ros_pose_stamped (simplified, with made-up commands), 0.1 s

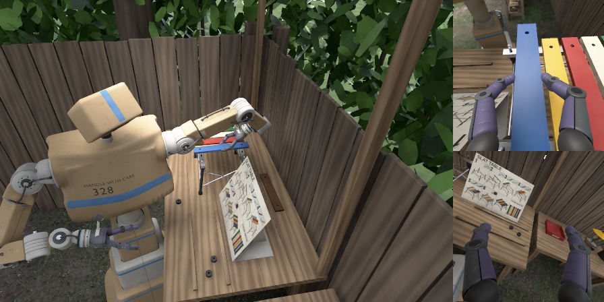R 274 3 292, 23 95 -22, 91 -13 39, 126, tips 0 -74 146, 0 74 147. L -132 548 265, -22 -76 -62, -96 28 0, 42, tips 0 29 146, 0 -30 146. Base. Camera 980 22 1151, -72 35 -60, 44 90 1
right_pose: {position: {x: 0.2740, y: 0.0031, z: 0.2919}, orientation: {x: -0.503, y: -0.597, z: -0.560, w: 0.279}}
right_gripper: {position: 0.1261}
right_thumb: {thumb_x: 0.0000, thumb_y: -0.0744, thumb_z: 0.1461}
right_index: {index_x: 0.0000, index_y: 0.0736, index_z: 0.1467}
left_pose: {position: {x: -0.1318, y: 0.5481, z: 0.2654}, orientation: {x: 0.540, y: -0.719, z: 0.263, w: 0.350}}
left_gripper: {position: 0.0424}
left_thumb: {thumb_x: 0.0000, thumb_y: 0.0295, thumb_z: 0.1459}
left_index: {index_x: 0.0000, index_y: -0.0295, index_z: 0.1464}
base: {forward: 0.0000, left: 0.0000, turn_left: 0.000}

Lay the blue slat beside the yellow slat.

right_pose: {position: {x: 0.2740, y: 0.0022, z: 0.2918}, orientation: {x: -0.503, y: -0.597, z: -0.560, w: 0.279}}
left_pose: {position: {x: -0.1362, y: 0.5522, z: 0.2540}, orientation: {x: 0.540, y: -0.719, z: 0.262, w: 0.351}}
left_gripper: {position: 0.0277}
left_thumb: {thumb_x: 0.0000, thumb_y: 0.0161, thumb_z: 0.1427}
left_index: {index_x: 0.0000, index_y: -0.0093, index_z: 0.1412}
base: {forward: 0.0000, left: 0.0001, turn_left: 0.000}
